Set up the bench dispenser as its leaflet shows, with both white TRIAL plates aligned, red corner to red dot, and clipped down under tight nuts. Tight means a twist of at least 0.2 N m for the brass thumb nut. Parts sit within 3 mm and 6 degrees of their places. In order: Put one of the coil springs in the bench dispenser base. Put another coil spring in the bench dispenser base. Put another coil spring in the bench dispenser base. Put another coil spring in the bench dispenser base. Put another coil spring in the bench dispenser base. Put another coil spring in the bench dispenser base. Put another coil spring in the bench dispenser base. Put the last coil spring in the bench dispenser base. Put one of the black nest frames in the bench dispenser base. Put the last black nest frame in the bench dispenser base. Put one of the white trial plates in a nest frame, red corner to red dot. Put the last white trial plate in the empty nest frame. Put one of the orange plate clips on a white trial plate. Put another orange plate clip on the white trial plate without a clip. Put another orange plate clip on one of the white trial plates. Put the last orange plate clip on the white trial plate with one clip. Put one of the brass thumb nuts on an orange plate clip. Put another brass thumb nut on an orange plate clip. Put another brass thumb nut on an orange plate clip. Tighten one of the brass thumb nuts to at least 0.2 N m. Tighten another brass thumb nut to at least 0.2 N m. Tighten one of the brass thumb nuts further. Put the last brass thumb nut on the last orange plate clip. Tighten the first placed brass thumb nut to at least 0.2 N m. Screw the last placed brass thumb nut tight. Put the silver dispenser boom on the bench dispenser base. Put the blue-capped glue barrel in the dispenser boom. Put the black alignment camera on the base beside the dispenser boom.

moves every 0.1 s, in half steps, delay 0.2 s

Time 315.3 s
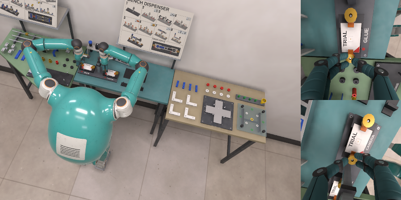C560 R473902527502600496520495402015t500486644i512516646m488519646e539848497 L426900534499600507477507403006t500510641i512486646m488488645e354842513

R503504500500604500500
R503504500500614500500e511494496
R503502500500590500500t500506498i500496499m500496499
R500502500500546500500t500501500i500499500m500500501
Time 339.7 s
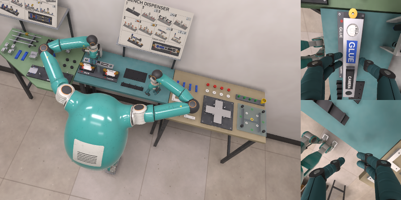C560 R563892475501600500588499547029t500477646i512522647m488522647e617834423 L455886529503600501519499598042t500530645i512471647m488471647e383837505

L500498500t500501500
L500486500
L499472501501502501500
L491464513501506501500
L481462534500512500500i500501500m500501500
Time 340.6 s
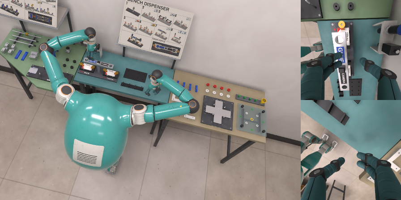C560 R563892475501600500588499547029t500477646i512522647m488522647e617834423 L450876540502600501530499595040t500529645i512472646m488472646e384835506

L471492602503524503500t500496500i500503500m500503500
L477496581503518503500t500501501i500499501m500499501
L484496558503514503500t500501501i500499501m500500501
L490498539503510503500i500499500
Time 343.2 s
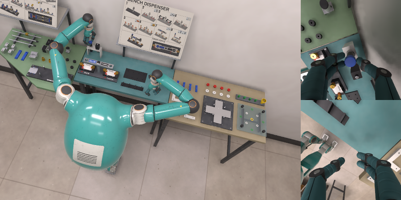C560 R563892475501600500588499547029t500477646i512522647m488522647e617834423 L441880571499600501555500584024t500521646i512479647m488480647e398837512

Lt500496499i500502499m500504499
Lt500491497i500503498m500507498
Lt500490497i500503498m500507498
L500496500i500505498
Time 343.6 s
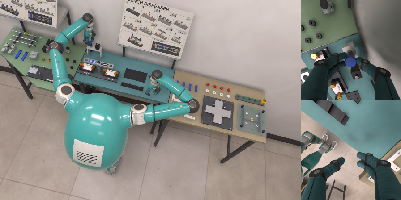C560 R563892475501600500588499547029t500477646i512522647m488522647e617834423 L441880571499600501555500584021t500521646i512483647m488481647e398837512

L500484500m500507498
L501466499
L501440499
L501420499m500508497
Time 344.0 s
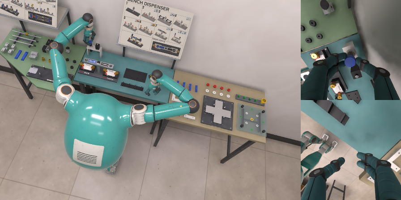C560 R563892475501600500588499547029t500477646i512522647m488522647e617834423 L441879571499600501555500584020t500519646i512483647m488481647e398837512

L501424499e523456499
L500442497t500491497e515454492
L499460486501506501500i500506499m500508498e496462489
L498472466501512501500e474476485
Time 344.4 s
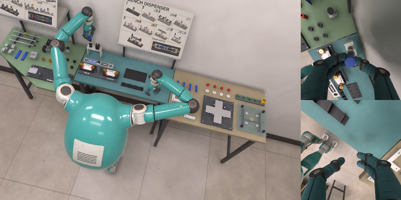C560 R563892475501600500588499547029t500477646i512522647m488522647e617833423 L441864571499600501555500584020t500519646i512483646m488482647e402829512

L499466435500524500500e450464469
L496472408497536500500i500506498m500509497e435470461
L495470391497542500500t500490496e429482459
L496474390499542499500i500507497e437486460
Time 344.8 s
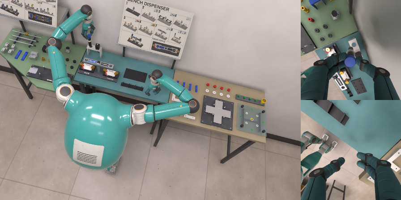C560 R563892475501600500588499547029t500477646i512522647m488522647e617833423 L441856563499600502563500578019t500519646i512483647m488481647e396821507

L497484404497536500500
L497492425497528500500
L498500448497520500500
L499504467497512500500
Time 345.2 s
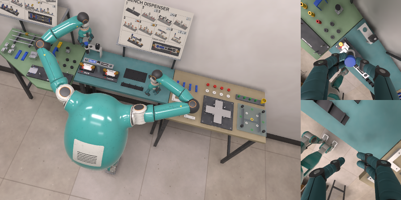C560 R563892475501600500588499547029t500477646i512522647m488522647e617833423 L439851538499600502585500553019t500519646i512483647m488482647e381818498

L499504483500506500500
L499502492500504500500
hold
L501500499
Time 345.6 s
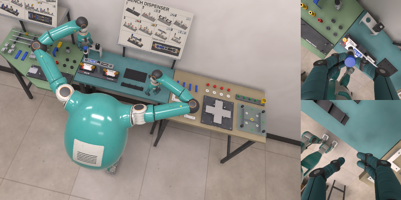C560 R563892475501600500588499547029t500477646i512522647m488522647e617833423 L439852532499600502589501546019t500519646i512483647m488482647e379818497

hold
hold
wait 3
L497508500
L496516502
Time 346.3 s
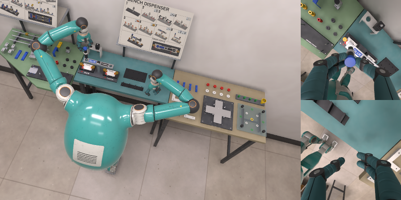C560 R563892475501600500588499547029t500477646i512522647m488522647e617833423 L439852531499600501589501546019t500519646i512483647m488482647e379818496

L496522502
L497524500
L500524500
L500520500
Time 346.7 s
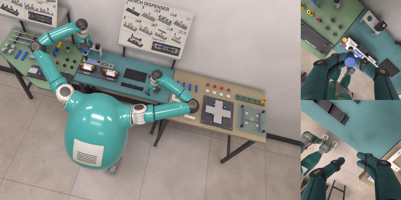C560 R563892475501600500588499547029t500477646i512522647m488522647e617833423 L438856532499600501589501545019t500519646i512483647m488482647e378819496

L500512500
hold
hold
hold
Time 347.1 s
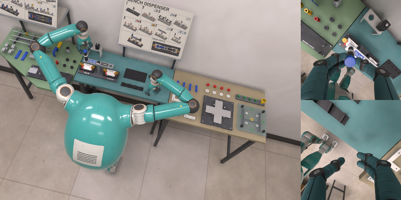C560 R563892475501600500588499547029t500477646i512522647m488522647e617833423 L438859532499600501589501546019t500519646i512483647m488482647e377821496

L501492499
L500484500
L500482500
L500488500
L500508500
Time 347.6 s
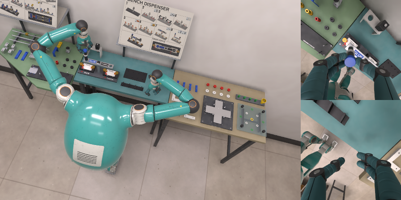C560 R563892475501600500588499547029t500477646i512522647m488522647e617833423 L438857532499600501589501546019t500519646i512483646m488482647e377820496

L500530500
L500544500
L500550500
L499550499
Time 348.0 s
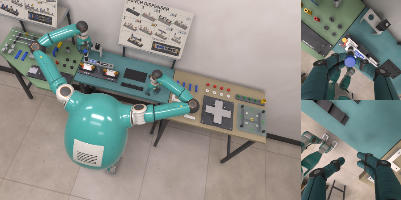C560 R563892475501600500588499547029t500477646i512522647m488522647e617833423 L439861532499600501589501546019t500519646i512483646m488482647e377821496

L497546500e488510495
L499536501e493504496
L500522500t500493498i500505499m500507498
L500510500t500497499i500502499m500502499
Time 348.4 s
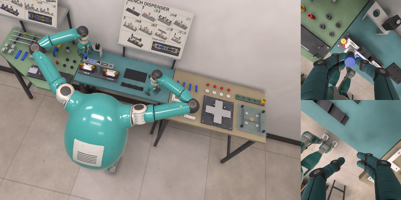C560 R563892475501600500588499547029t500477646i512522647m488522647e617833423 L438871532499600501589501546019t500519645i512483647m488482647e375824496

L500504500t500501500i500499500m500499500
Lt500502500i500498500m500498500
Lt500503500i500497500m500497500
Lt500504500i500496500m500496500
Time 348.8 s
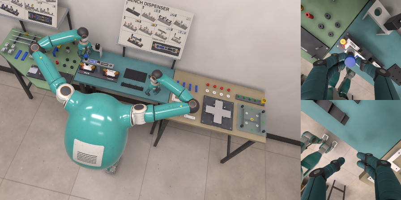C560 R563892475501600500588499547029t500477646i512522647m488522647e617833423 L438873532499600501589501546022t500520646i512482647m488480647e374825496

Lt500504500i500495500
Li500497500
hold
hold
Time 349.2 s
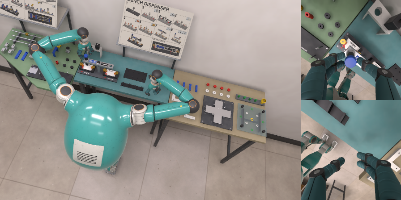C560 R563892475501600500588499547029t500477646i512522647m488522647e617833423 L438873532499600501589501546030t500524646i512478647m488477647e374825496

L500496500m500500499
L500486500
L503472503500502500500i500499500
L507464517503512500500
L512464535507524498500t500502500i500498500m500498500
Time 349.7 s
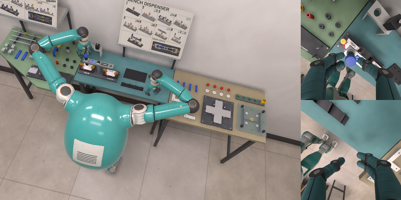C560 R563892475501600500588499547029t500477646i512522647m488522647e617833423 L438871532499600501589501545031t500525646i512477647m488476647e374825496

L525484562511540499500
L539510588516554500500t500503500i500497500m500497500
L546528599518558500500
L544534598520556502500t500502500i500497500m500498500e546518533
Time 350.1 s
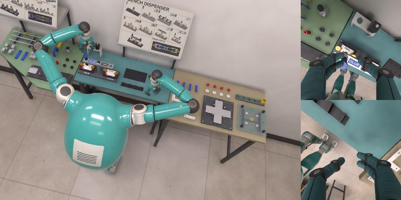C560 R563892475501600500588499547029t500477646i512522647m488522647e617833423 L443866542500600507597498523034t500526646i512475647m488475646e379824499

L536534583517548502500m500498500
L528528565514538502500
L518522546510526504500
L512516529506516502500
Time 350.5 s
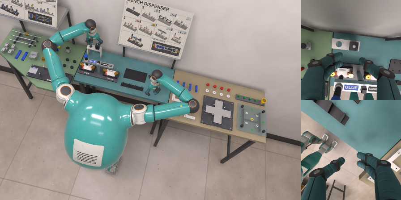C560 R563892475501600500588499547029t500477646i512522647m488522647e617833423 L452873563505598519598499481039t500529646i512472647m488472647e391829508

L508508515503508500500
L503504508501504501500
L502502504
hold
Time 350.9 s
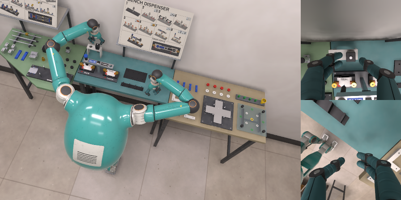C560 R563892475501600500588499547029t500477646i512522647m488522647e617833423 L454876568505598521596501473040t500529646i512472647m488472647e394830509

hold
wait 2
L499508501501494499500
L499518501501486499500
L500528500
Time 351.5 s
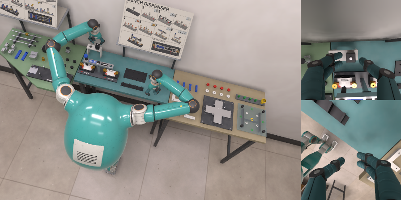C560 R563892475501600500588499547029t500477646i512522647m488522647e617833423 L454876568505598521596501473040t500529646i512472647m488472647e394831509

L500534500499496499500
L500532500
L500524500t500495500i500505500m500504500
L500514500t500494500i500506500m500505500
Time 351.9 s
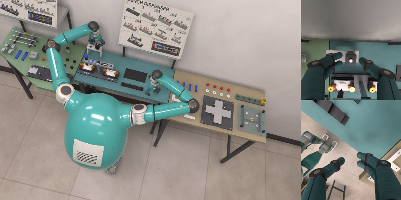C560 R563892475501600500588499547029t500477646i512522647m488522647e617833423 L454881568504598521598501479040t500529646i512472647m488472647e394833510

Lt500494500m500505500
Lt500494500i500506500m500505500
Lt500494500i500506500m500505500
Lt500499500i500503500m500505500
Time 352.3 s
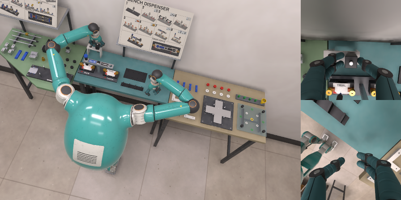C560 R563892475501600500588499547029t500477646i512522647m488522647e617833423 L454885568504598521598500480030t500524646i512477647m488476647e394834510

Lt500497499i500503499m500501500
Lt500492497i500506498m500504499
Lt500488496i500508497m500506498
Lt500487495i500509497m500508497
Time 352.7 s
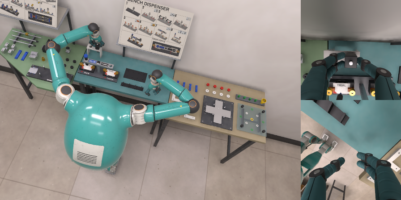C560 R563892475501600500588499547029t500477646i512522647m488522647e617833423 L454885568504598521598500480026t500522646i512479647m488479647e393834510

L500498500i500510497
L500484500m500508497
L500466500t500488496
L500452500
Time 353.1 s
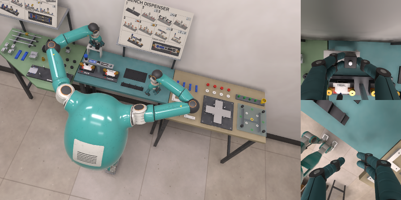C560 R563892475501600500588499547029t500477646i512522647m488522647e617833423 L454884568504598521598500480024t500520645i512479647m488479647e394834510

L503446497
L508452488
L514466472
L529472443e498476493
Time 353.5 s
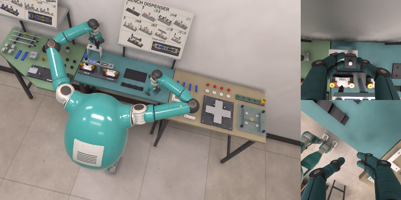C560 R563892475501600500588499547029t500477646i512522647m488522647e617833423 L455874568504598521598500480024t500520645i512479647m488479646e395830510

L546472418501502501500
L556474400
L561478391499502501500
L561482391497502500500
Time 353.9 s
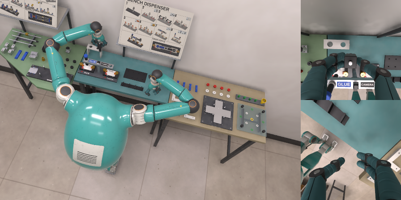C560 R563892475501600500588499547029t500477646i512522647m488522647e617833423 L462868554504597523598501479024t500520645i512479647m488479646e394826508

L560486399
L556494416e539478505
L549500439499498499500
L537502461499496499500
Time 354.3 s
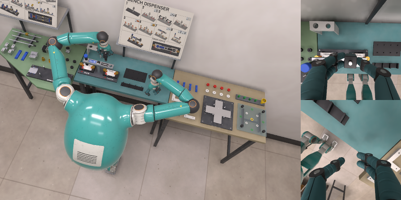C560 R563892475501600500588499547029t500477646i512522647m488522647e617833423 L475864531504597522597501478024t500520645i512479647m488479646e399821509

L524504479
L514504491
L508504497499500499500
L504502498
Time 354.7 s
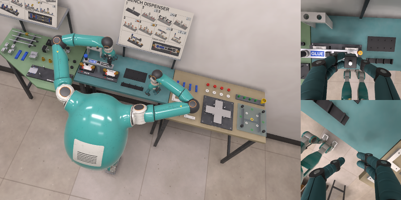C560 R563892475501600500588499547029t500477646i512522647m488522647e617833423 L482865523504597522598501480024t500520645i512479647m488479646e406819510

L503500500
hold
L501500499
hold
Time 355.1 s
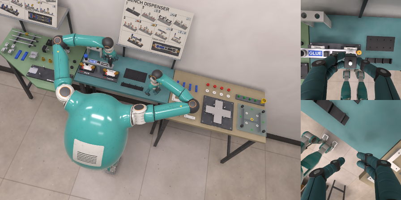C560 R563892475501600500588499547029t500477646i512522647m488522647e617833423 L483865523504598521598500480024t500520645i512479647m488479646e407819510

L500500500
hold
L499500501500498500500
hold
hold
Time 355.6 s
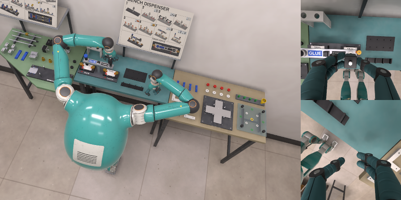C560 R563892475501600500588499547029t500477646i512522647m488522647e617833423 L484865523504598521598500480024t500520645i512479647m488479646e407819510

L501504501503498503500
L501508501506496502500
L501510501
L501512501501498501500
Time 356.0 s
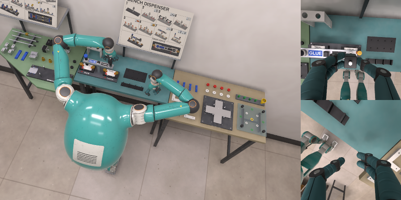C560 R563892475501600500588499547029t500477646i512522647m488522647e617833423 L483866523503597523598502482024t500520645i512479647m488479646e408819510

L500514500
L500510500
L500506500
hold
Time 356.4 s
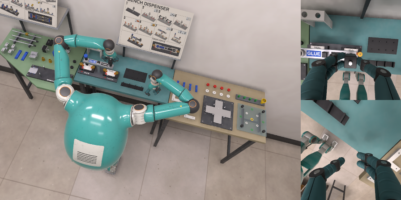C560 R563892475501600500588499547029t500477646i512522647m488522647e617833423 L484869523502597524599503483024t500520645i512479647m488479646e409820511

hold
hold
L500504500
L500512500
L500526500
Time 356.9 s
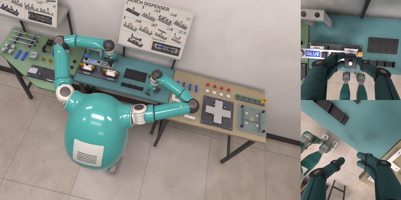C560 R563892475501600500588499547029t500477646i512522647m488522647e617833423 L484870523502597524599503483024t500520645i512479647m488479646e409820511

L499536501
L499534501
L500522500
L499510499
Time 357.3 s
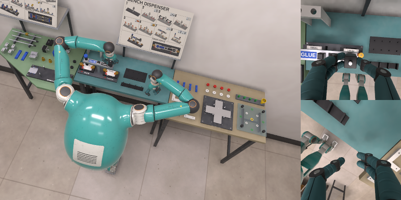C560 R563892475501600500588499547029t500477646i512522647m488522647e617833423 L484876523502597524599503483024t500520645i512479647m488479646e408823512

hold
hold
Lt500492497i500508497m500507498
Lt500497499i500503499m500502499
Lt500501500i500499500m500499500
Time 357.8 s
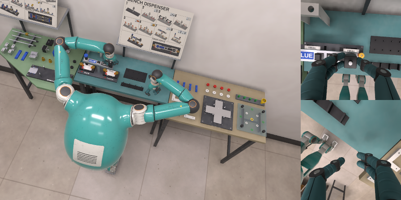C560 R563892475501600500588499547029t500477646i512522647m488522647e617833423 L484878523502597524598503483024t500520645i512479647m488479646e408824512

Lt500502500i500497500m500497500
Lt500502500i500496500m500496500
Lt500503500i500495500m500495500
Lt500504500m500498500
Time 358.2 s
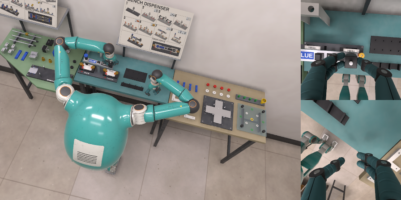C560 R563892475501600500588499547029t500477646i512522647m488522647e617833423 L483878523502597524599503483028t500523646i512478647m488478646e408825512

Li500498500
L501498501
L501488501
L501478499
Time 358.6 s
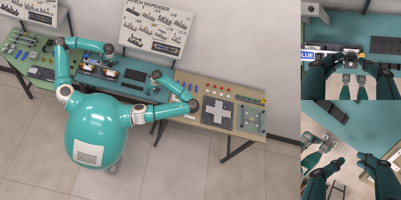C560 R563892475501600500588499547029t500477646i512522647m488522647e617833423 L483878523502597524599503483035t500526646i512474647m488474646e408825512

L501476499
L500478500
L500484500
L500490500
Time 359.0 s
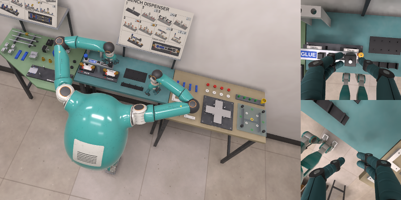C560 R563892475501600500588499547029t500477646i512522647m488522647e617833423 L484874523502597524599503483036t500527646i512474647m488474646e408823512

L500494500
hold
hold
hold
